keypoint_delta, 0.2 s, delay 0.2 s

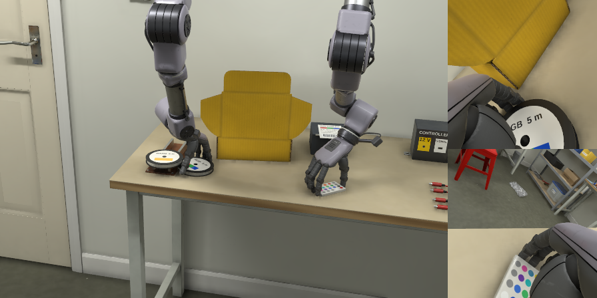R 320 763 1513, -1 100 -1, -87 -1 -49, 81, tips 15 -1 125, 25 95 126, 5 95 125, -15 94 121, -37 89 109. L -65 763 1643, 0 100 0, -54 0 -84, 96, tips 15 24 117, 26 -105 124, 5 -103 125, -15 -99 122, -38 -94 107. Base. Camera 777, 1 40 92, 100 -3 0

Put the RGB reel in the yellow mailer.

R500501500488500493514501508t501520500i499489501m500492500r500497500l500500500 L499500499500500500500501500t500505497i500499500m500501500r500498500l499496498 B500500500
